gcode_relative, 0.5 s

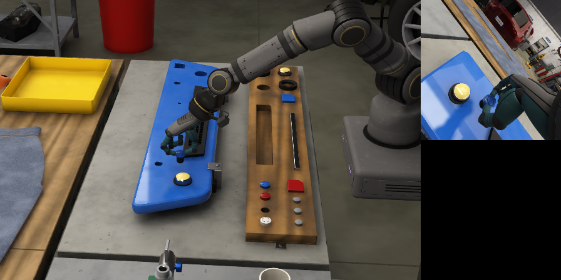R 595 131 73, -1 0 -100, 99 17 -1, 11, tips 15 22 91, 15 55 91, 5 38 53. Base. Camera 454 1587 969, 4 -86 -50, -100 -6 2

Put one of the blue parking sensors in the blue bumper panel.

G91 G1 X35.1 Y-18.5 Z-16.5 A0.0 B0.0 C0.0 S0.0
